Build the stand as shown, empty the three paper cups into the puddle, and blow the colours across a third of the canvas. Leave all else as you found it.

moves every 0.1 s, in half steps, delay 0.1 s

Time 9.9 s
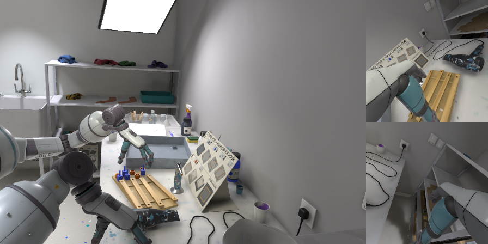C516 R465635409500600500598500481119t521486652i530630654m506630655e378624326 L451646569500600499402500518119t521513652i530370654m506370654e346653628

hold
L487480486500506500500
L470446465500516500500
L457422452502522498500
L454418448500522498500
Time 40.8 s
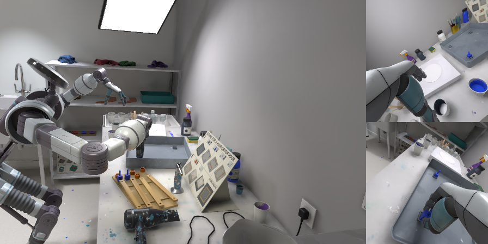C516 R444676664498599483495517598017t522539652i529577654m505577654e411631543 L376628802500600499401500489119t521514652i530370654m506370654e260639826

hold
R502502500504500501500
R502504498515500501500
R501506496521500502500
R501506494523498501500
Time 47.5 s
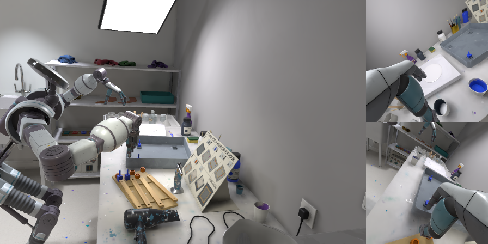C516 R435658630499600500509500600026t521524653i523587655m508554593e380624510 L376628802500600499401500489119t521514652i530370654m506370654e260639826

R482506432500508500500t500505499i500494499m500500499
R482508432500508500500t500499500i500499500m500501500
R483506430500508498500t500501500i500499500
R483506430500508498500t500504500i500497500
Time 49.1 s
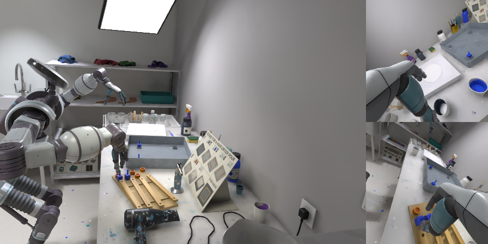C516 R427668599500600500522500598016t521534653i523585654m508554593e346616493 L376628802500600499401500489119t521514652i530370654m506370654e260639826

R500528500t500504500i500496500
R500518500i500496500
R500506500
Rt500502500i500499500
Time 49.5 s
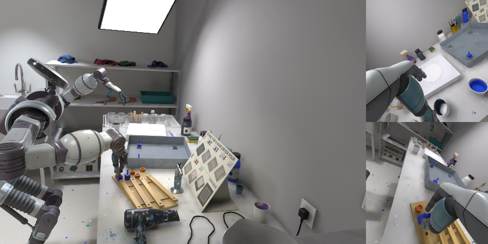C516 R427672599500600500522500598010t521537653i523581655m508554593e346616493 L376628802500600499401500489119t521514652i530370654m506370654e260639826

Rt501511497i502491498m500500497
Rt500502500i500498500m500500499
Rt500503500i500497500
Ri499500501m500500502
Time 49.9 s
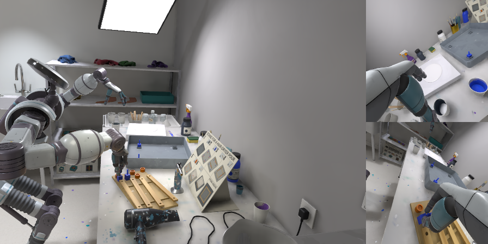C516 R427672599500600500522500598003t522542653i524577654m508554592e346616493 L376628802500600499401500489119t521514652i530370654m506370654e260639826

Rt500502501i500498501m500500501
Rt499503500i500497500
Rt500504500i501496500
Rt500505500i501495500
Rt500504500
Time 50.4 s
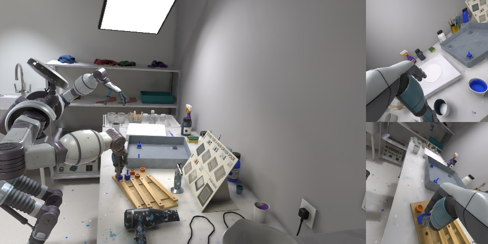C516 R427672599500600500522500598000t521545653i524573655m508554593e346616493 L376628802500600499401500489119t521514652i530370654m506370654e260639826

Rt500502500i500495500
Rt500505498i500495498m500500499
Rt501509497i501492497m500499496
Rt501511496i501491496
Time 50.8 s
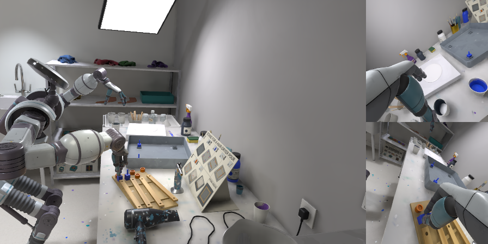C516 R427672599500600500522500598000t521547653i524570655m508554592e346616493 L376628802500600499401500489119t521514652i530370654m506370654e260639826

R500496500i502490497m500500496
R500476500m500500496
R503450504t502510497m500500496
R515426515i502489496m500500496
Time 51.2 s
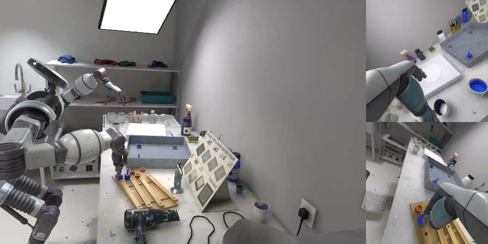C516 R427669599500600500522500598000t521548653i525570655m508554587e347616493 L376628802500600499401500489119t521514652i530370654m506370654e260639826

R531418530i501489496m500500496
R553442550500506500500m500500496
R573472564500514500500t502511497m500500496e594518540
R581492573500516500500e598516547
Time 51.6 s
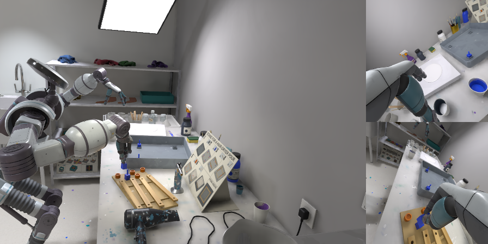C516 R434655605501600500523500597000t521548653i524570655m509554583e357619497 L376628802500600500401500489119t521514652i530370654m506370654e260639826

R581496577500516498500m500501498e597514553
R580502577500514498500
R581502575500514498500m500502498
R581502575500514498500
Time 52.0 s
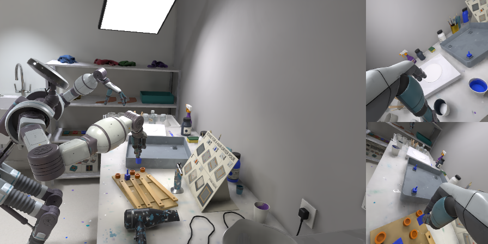C516 R451654621500600500534500594000t521548653i524570655m509555580e378622509 L376628802500600500401500489119t521514652i530370654m506370654e260638826

R581502577502514498500
R581502577502514498500e574504568
R581502575500514498500e570502573
R581500575500514498500e567500576
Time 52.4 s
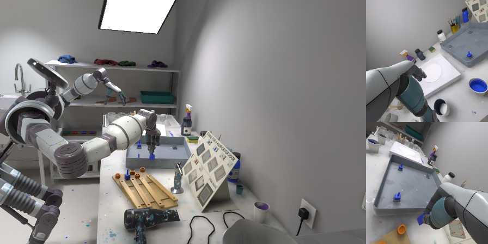C516 R471654639499600500545500589000t521548653i524570655m509556578e400625528 L376628802500600500401500489119t521514652i530370654m506370654e260638826

R581502575500514498500e563500579
R581504575499512496500e560500581
R581504575499514496500e557500586
R583504575500516498500e551496585
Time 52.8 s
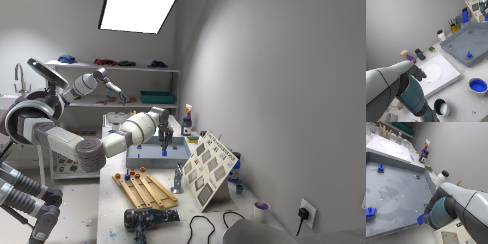C516 R486654653499600499552501585000t521548653i524570655m509556578e410625541 L376628802500600500401500489119t521514652i530370654m506370654e260639826

R581510573500516498500e547498588
R569538565499512496500e536512576
R553566550501508496500e524524556
R532576528e510528527
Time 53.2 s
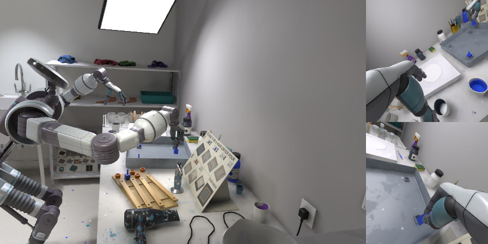C516 R502657668499600499561501580000t521548653i524570655m509556578e420625560 L376628802500600500401500489119t521514652i530370654m506370654e260638826

R514564509
R502538500
R498514498
hold
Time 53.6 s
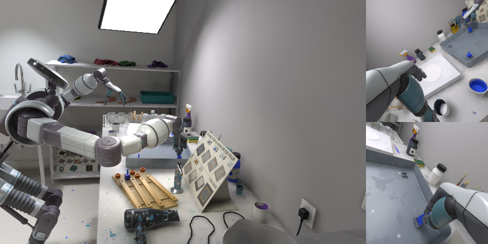C516 R507669672500600500562500579000t521548653i524570655m509556578e421630564 L376628802500600500401500489119t521514652i530370654m506370654e260639826

hold
R502502500
R500506498504508497500
R498510498509514494500
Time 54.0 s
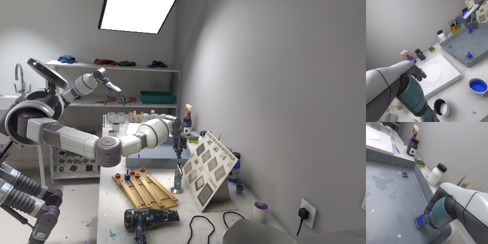C516 R507670672501600500562500578000t521548653i524570655m509556578e421631562 L376628802500600499401500489119t521514652i530370654m506370654e260639826

R498512498507512494500
R500512498504506497500
R500512500
R500512500
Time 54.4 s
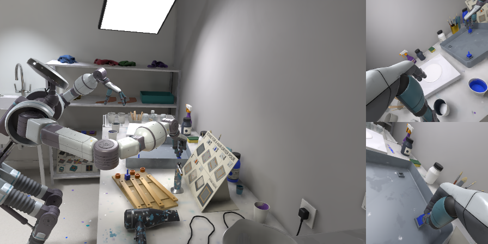C516 R506672672504600504568494573000t521548653i524570655m509556578e419633560 L376628802500600499401500489119t521514652i530370654m506370654e260639826

R500510500
R500510500
R500510500
hold
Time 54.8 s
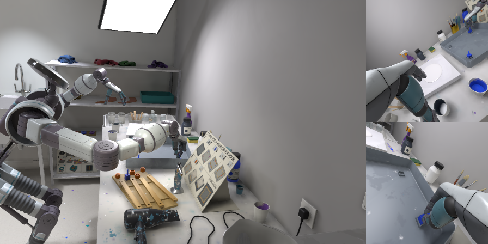C516 R506674672504600504568494573000t521548653i524570655m509556578e419634560 L376628802500600499401500489119t521514652i530370654m506370654e260639826

hold
R500506500t502507498i501493498
Rt500502500i500498500
Rt500499500i500501500
hold
R500504500t500499499i500501499
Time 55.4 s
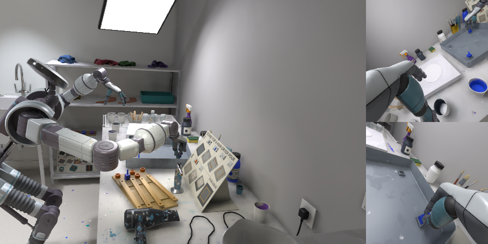C516 R506675672504600504568494573000t521547653i524571655m509556578e419634560 L376628802500600499401500489119t521514652i530370654m506370654e260639826

Rt500499500
Rt500496500i499504500
Rt501490500i499509500m500499505
Rt501488500i499511500m500500506
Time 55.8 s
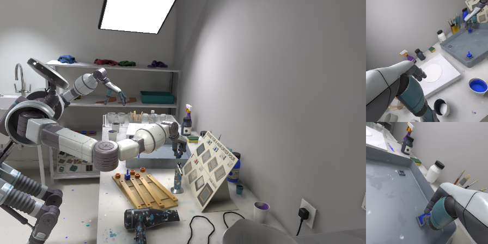C516 R506675672504600504568494573000t521544653i524573654m509556578e419634560 L376628802500600499401500489119t521514652i530370654m506370654e260639826

Rt500488500i498512500m500498509
Rt500489500i499510500m500500504
Rt500493500i499506500m500497506
Rm500499505
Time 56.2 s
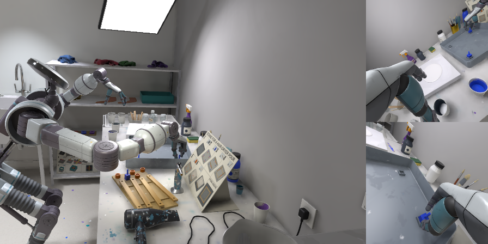C516 R506675672504600504568494573020t521530653i522587654m509555587e419634560 L376628802500600499401500489119t521514652i530370654m506370654e260639826

hold
R500494500
R500472500m500501502
R500450500
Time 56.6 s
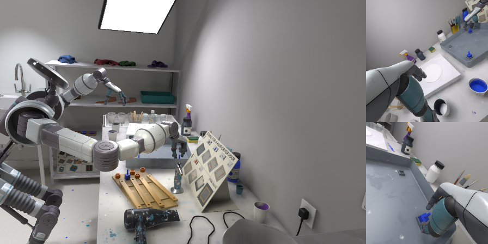C516 R506674672504600504568495573023t521528653i522589654m509553591e419633560 L376628802500600499401500489119t521514652i530370654m506370654e260639826

R500440500e505468503
R500448500
R500470500
hold
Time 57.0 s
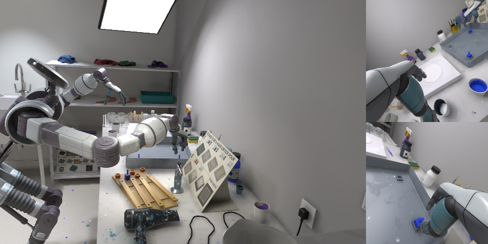C516 R506663672504600504568494573023t521528653i522589654m509554593e420628560 L376628802500600499401500489119t521514652i530370654m506370654e260639826

hold
hold
hold
Rt500494501i500508502m499500508
Rt500480503i500522503m498509532
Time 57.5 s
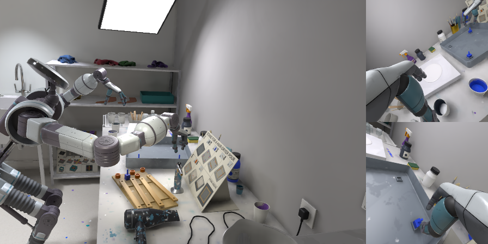C516 R506663672504600504568494573023t521528653i522589654m509554593e420628560 L376628802500600499401500489119t521514652i530370654m506370654e260639826

Rt500468501i503529501m497541555
Rt501466498i504530497m497568552
Rt500477496i507521496m499561529
Rt500488497m501540507
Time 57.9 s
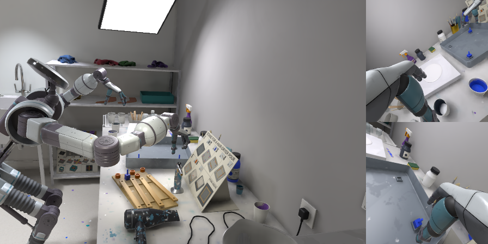C516 R506663672504600504568494573084t521498655i524618656m505588648e420628560 L376628802500600499401500489119t521514652i530370654m506370654e260639826

Rm501517500
hold
hold
R500478500t500502500i500495501m500497499
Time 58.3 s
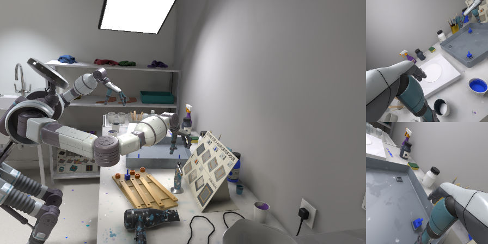C516 R506663672504600504568494573119t521486652i529630653m506629655e420628560 L376628802500600499401500489119t521514652i530370654m506370654e260639826

R497458496t500505501i500491501m500493499
R475460477502502498500t500508501i500489501m500491500
R451480453502504498500t500510501i501489500m500490500
R437496435502504498500t500511500i501490500m500489500e458498419
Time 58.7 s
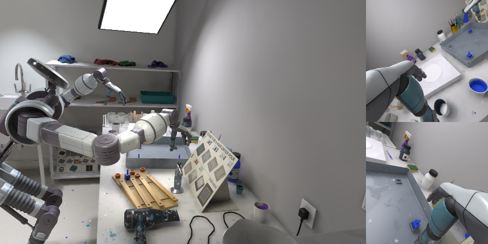C516 R504657670505600504568494573110t521491653i529621655m506623654e419626558 L376628802500600499401500489119t521514652i530370654m506370654e260639826

R433504432504504497500t500511500i500489500m500489500e451496414
R433508432504504497500t500511500i500489500m500489500
R431508435504504499500t500511500i500489500m500489500
R431508435502504500500t500511500i500489500m500489500
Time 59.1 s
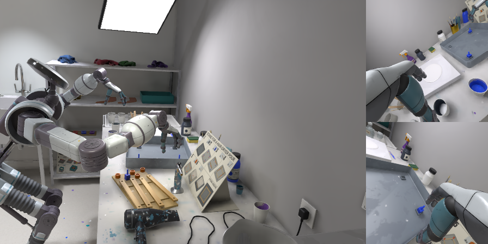C516 R489657655508599506570490570080t521506653i530605655m506608654e405627535 L376628802500600499401500489119t521514652i530370654m506370654e260639826

R433506434502504500500t500511500i500489500m500489500
R433506434502506500500t500510500i500489500m500488500e434492428
R433508434504506499500t500510500i500489500m500488500e428488429
R431508435504504497500t500509500i500495500m500489500e422488430
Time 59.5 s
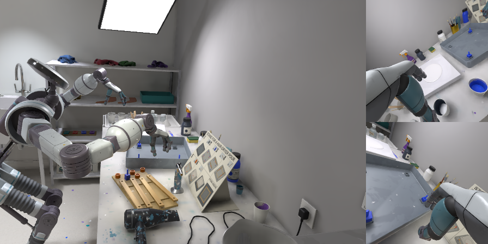C516 R476658642510599508573487568057t521518653i530594655m506596654e395626523 L376628802500600499401500489119t521514652i530370654m506370654e260639826

R433506434502504498500t500509500i500495500m500496500
R433506434502504500500t500499500i500499500m499500500
R433506434502504500500t500502500i500495500m500499500
R431508435502504500500i500499500
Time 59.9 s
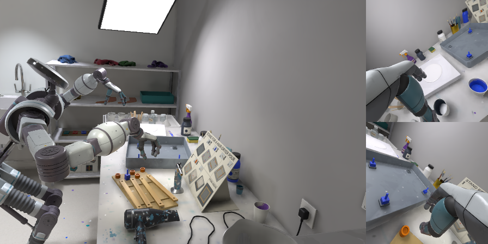C516 R460659627513599509575484564041t521526653i530586655m506588654e372623505 L376628802500600499401500489119t521514652i530370654m506370654e260639826

R431508435504504499500t500505500
R433508434504504499500i500499500m500499500
R435510436502504498500t500508499i500495499m500498500
R441524441502504498500t500501500i500500499m499500500
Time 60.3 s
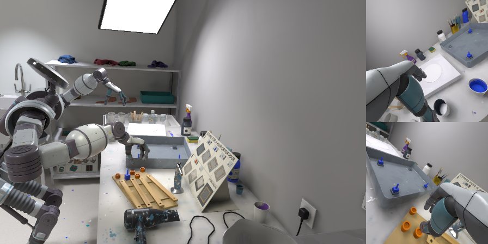C516 R445661613516598511576481562035t521530653i530584655m506586654e350617494 L376628802500600499401500489119t521514652i530370654m506370654e260639826

R449540451502504500500i500502500e415482475
R469550470m500501500
R489548488t500499500
R500532498
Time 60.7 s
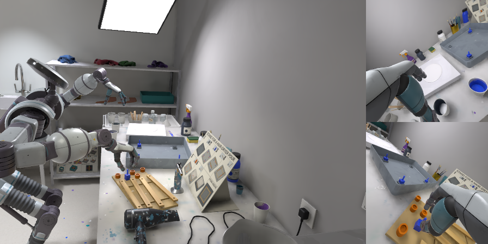C516 R436668604517598512577479560034t521531653i530585654m505585654e338615491 L376628802500600499401500489119t521514652i530370654m506370654e260639826

hold
hold
hold
R498512500
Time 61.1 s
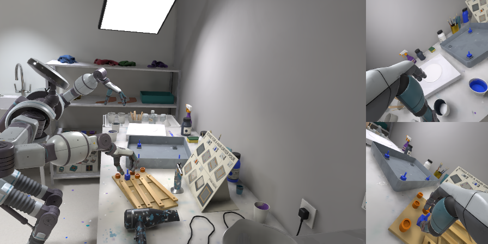C516 R436672604517598512578480560034t521531653i530585655m506586654e338615491 L376628802500600499401500489119t521514652i530370654m506370654e260639826

R498524502502502500500
R500530502
R500528500
R500518500
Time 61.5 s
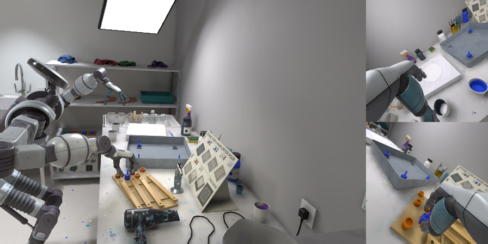C516 R436677604517598512578479559034t521531653i530585655m506586654e338615491 L376628802500600499401500489119t521514652i530370654m506370654e260639826

hold
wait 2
Rt500503500i500497500m500497500
Rt500505500i500495500m500495500
Ri500495500
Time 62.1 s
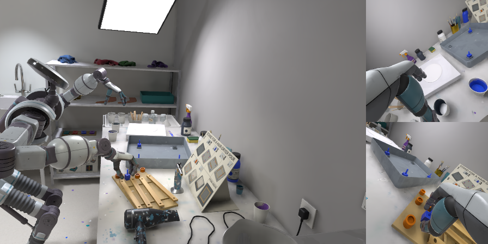C516 R436678604517598512578479559034t521531653i530585655m506585654e338615491 L376628802500600499401500489119t521514652i530370654m506370654e260639826

Rt500504500i500495500m500495500
Rt500504500i500495500m500495500
Ri500495500m500495500
Rt500503499i500497499m500499499
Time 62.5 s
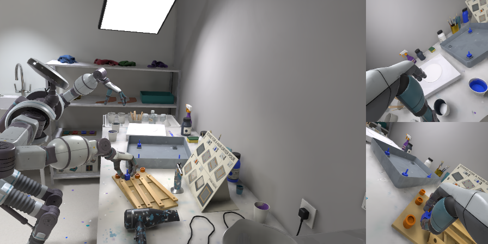C516 R436678604517598512578479559022t522536653i530578655m506579655e338615491 L376628802500600499401500489119t521514652i530370654m506370654e260639826

Rt501515496i500491497m500497498
Rt502525491i500485494m500494496
Rt503528490i499483494m500492497
R500488500i499483494m500491497
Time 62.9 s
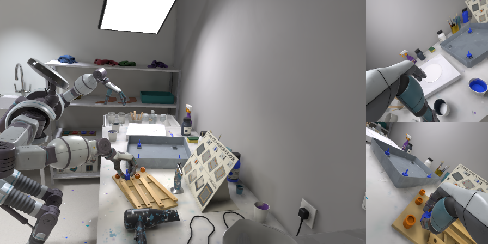C516 R436678604517598512578479559018t522538653i530576654m506578653e338615491 L376628802500600499401500489119t521514652i530370654m506370654e260639826

R500464500t502524492i499484495m501492498
R502438508t502518494i500487496m501494498
R508416521
R519420543500502500500
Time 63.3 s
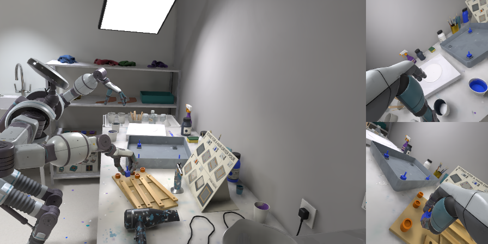C516 R436671605517598512578479559018t522538653i530577654m506577654e338614491 L376628802500600499401500489119t521514652i530370654m506370654e260639826

R533444569500508500500
R543470587500512500500t502522493i499486495
R546488595500512500500t501520494
R545498597500512498500t502523493i499485495m500493498e625530562
